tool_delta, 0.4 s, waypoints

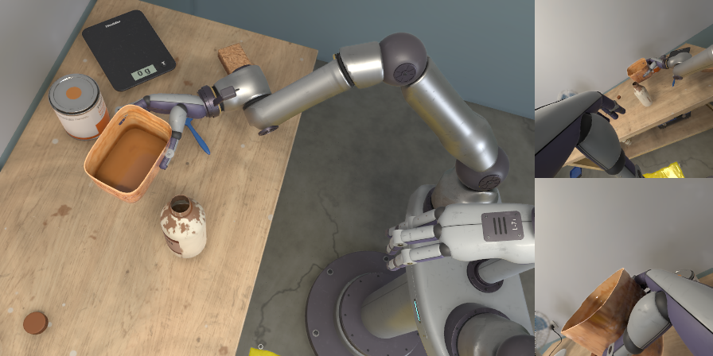R -161 817 421, -46 24 -85, -89 -16 43, 98, tips 15 -3 137, 28 113 136, 6 109 138, -17 108 134. L 298 605 182, 0 100 0, 100 0 -7, 106, tips 17 12 136, 28 -115 137, 6 -116 138, -18 -116 134. Camera 1901, 9 91 41, 99 -10 0

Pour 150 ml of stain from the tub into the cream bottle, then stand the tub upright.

R531498485517494482486t504538502i500482504m500477499r499493501 L500500500
